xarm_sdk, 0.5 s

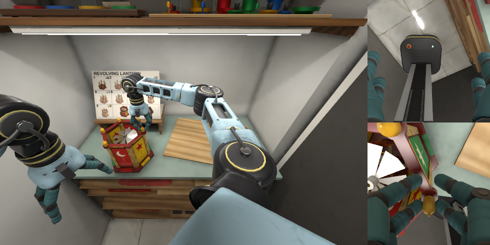R 528 -409 1023, 0 2 -100, -78 -62 -2, 13, tips 19 -15 131, 19 14 131, -19 15 131, -19 -15 131. L 403 -81 1115, 0 0 -100, 0 -100 0, 112, tips 19 66 131, 19 -66 131, -19 -66 131, -19 66 131. Base. Head -60 39. Camera 97 -76 1459, 39 -67 -63, -86 -50 0
right.set_servo_cartesian([528.3, -408.8, 1023.2, -179.0, 0.8, -51.5])
right.set_gripper_position(99)
right.move_thumb(18.5, -15.0, 131.2)
right.move_index(18.6, 14.3, 130.9)
right.move_middle(-18.6, 15.0, 130.9)
right.move_ring(-18.6, -14.7, 130.7)
left.set_servo_cartesian([402.8, -80.6, 1114.5, -179.9, 0.1, 0.0])
left.set_gripper_position(850)
left.move_thumb(18.6, 66.1, 131.0)
left.move_index(18.6, -66.1, 131.0)
left.move_middle(-18.6, -66.1, 131.0)
left.move_ring(-18.6, 66.1, 131.0)
base.move(0.0, 0.0, 0.0)
head.move(-59.8, 39.2)

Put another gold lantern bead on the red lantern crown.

right.set_servo_cartesian([528.0, -408.5, 1022.1, -179.3, 0.7, -51.5])
right.set_gripper_position(173)
right.move_thumb(18.5, -19.9, 131.2)
right.move_index(18.6, 19.2, 130.9)
right.move_middle(-18.6, 19.1, 131.1)
right.move_ring(-18.6, -18.7, 130.4)
left.set_servo_cartesian([402.8, -80.5, 1114.5, -179.9, 0.2, 0.0])
base.move(-0.2, -0.2, 0.0)
head.move(-59.6, 39.2)
